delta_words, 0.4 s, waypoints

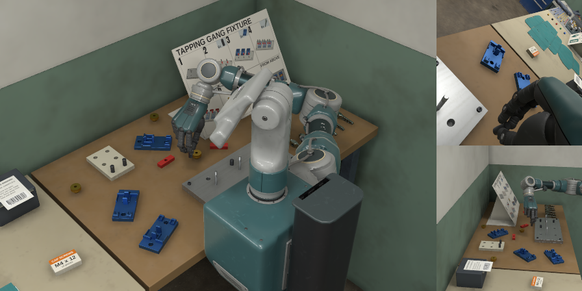R -81 1049 1306, -6 100 -4, -54 -7 -84, 4, tips 15 38 124, 23 56 125, 6 58 125, -10 42 58, -22 41 52. Base. Camera 1159, 0 62 78, 100 0 0

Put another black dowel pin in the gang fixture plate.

R right 110 near 20 ccw 19 close 4t500509497i499497499m500495498r500501499l501499499 B500500500
